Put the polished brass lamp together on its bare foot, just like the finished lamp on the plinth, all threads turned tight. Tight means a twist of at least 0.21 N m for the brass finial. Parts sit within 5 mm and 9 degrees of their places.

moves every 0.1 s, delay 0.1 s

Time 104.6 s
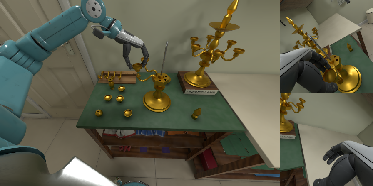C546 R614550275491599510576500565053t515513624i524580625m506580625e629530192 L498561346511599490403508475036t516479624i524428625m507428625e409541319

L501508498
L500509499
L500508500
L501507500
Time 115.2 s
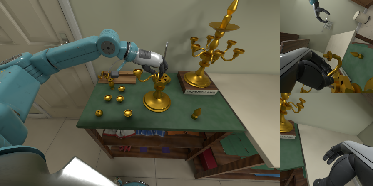C546 R614551275491599510576500565053t515513624i524580625m506580625e629530192 L521567340544583534410537525002t514463624i524447625m506444626e411549319

L500506501
L500506501
L500505500i499504499m500508496
L500503500
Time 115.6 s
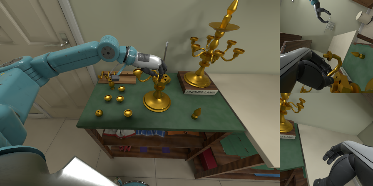C546 R614551275491599510576500565053t515513624i524580625m506580625e629530192 L521569341546582533412540525002t514463624i524447625m506444626e409551318

hold
L499501501
L498501501
L498501501501499500500
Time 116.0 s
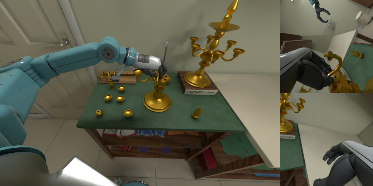C546 R614551275491599510576500565053t515513624i524580625m506580625e629530192 L521570341546582533412540525002t514463624i524447626m507444626e409552318

L499500500503499500500
L500501499504499500500
L501502499505499501500
L501502498507499502500
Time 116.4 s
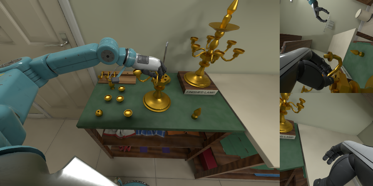C546 R614551275491599510576500565053t515513624i524580625m506580625e629530192 L521570341546580538411539526002t514463624i523447626m507444626e408552317

L502502497508500503500
L502503496509500504500
L502502497507499504500
Lt501487496m498509496
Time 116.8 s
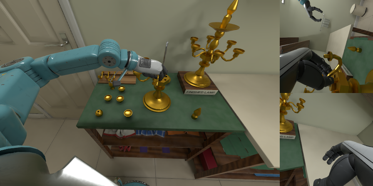C546 R614551275491599510576500565053t515513624i524580625m506580625e629530192 L521571340542578547410531529002t514463624i523447626m507444626e409552318

hold
L500500500
hold
hold
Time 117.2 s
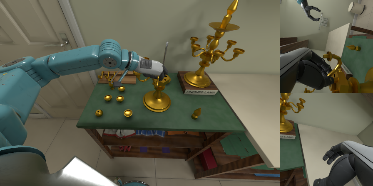C546 R614550275491599510576500565053t515513624i524580625m506580625e629530192 L521571340541577549409530529002t514463624i523447626m505445625e410552318

hold
L501503498504502504500
L503505496507503508500
L504506496506502508500
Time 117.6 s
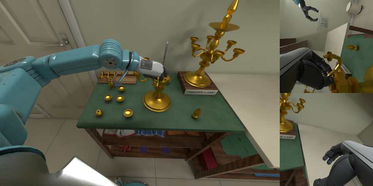C546 R614550275491599510576500565053t515513624i524580625m506580625e629530192 L522572340539577551409525532002t514463624i523447626m505445625e410552318

L503506498504501506500
L502505499502500504500
L501504500501500503500
L500503500
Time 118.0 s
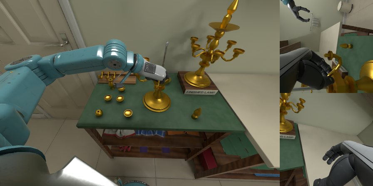C546 R614550275491599510576500565053t515513624i524580625m506580625e629530192 L523574339533577554407516534002t514463624i524447626m505445625e414552320

L500501500500501501500
L498501500500504500500
L496500501500508500500
L494500503500512500500
